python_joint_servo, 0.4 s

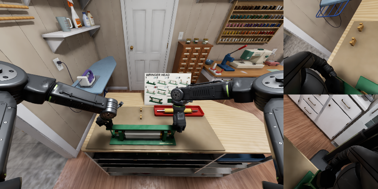R joints 108 34 -133 94 125 -78 -142, 446 -208 169, 15 1 -99, -99 -8 -15, 29, tips 12 16 104, 19 58 105, 5 57 105, -9 36 47, -18 35 43. L joints 114 33 -137 118 76 -75 150, 453 203 169, -6 -13 -99, -40 -90 15, 29, tips 12 -16 105, 19 -56 105, 5 -58 105, -9 -36 47, -19 -35 43. Torso joints 810. Base. Camera 138 1 669, 76 1 -65, 1 -100 0
right.servo_j([1.882, 0.587, -2.327, 1.641, 2.184, -1.365, -2.485])
right.gripper.move(0.029)
right.move_thumb(0.012, 0.016, 0.104)
right.move_index(0.019, 0.058, 0.105)
right.move_middle(0.005, 0.057, 0.105)
right.move_ring(-0.009, 0.036, 0.047)
right.move_little(-0.018, 0.035, 0.043)
left.servo_j([1.984, 0.567, -2.393, 2.055, 1.330, -1.317, 2.613])
left.gripper.move(0.029)
left.move_thumb(0.012, -0.016, 0.105)
left.move_index(0.019, -0.056, 0.105)
left.move_middle(0.005, -0.058, 0.105)
left.move_ring(-0.009, -0.036, 0.047)
left.move_little(-0.019, -0.035, 0.043)
torso.move(0.810)
base.move(0.000, 0.000, 0.000)

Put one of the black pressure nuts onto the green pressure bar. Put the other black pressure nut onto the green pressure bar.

right.servo_j([1.881, 0.609, -2.333, 1.632, 2.232, -1.328, -2.382])
right.gripper.move(0.015)
right.move_thumb(0.015, 0.034, 0.100)
right.move_index(0.018, 0.050, 0.103)
right.move_middle(0.005, 0.050, 0.102)
right.move_little(-0.018, 0.034, 0.043)
left.servo_j([2.000, 0.592, -2.412, 2.093, 1.249, -1.268, 2.505])
left.gripper.move(0.014)
left.move_thumb(0.013, -0.035, 0.100)
left.move_index(0.019, -0.050, 0.103)
left.move_middle(0.005, -0.049, 0.102)
left.move_ring(-0.009, -0.036, 0.046)
left.move_little(-0.018, -0.035, 0.043)
